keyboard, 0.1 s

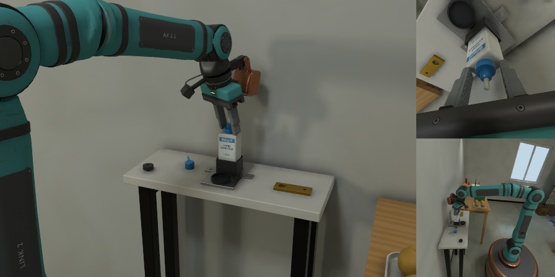R 50 371 1073, 21 96 15, -59 0 81, 42. Camera 506, 0 35 94, 100 1 0

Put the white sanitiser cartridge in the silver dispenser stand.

-
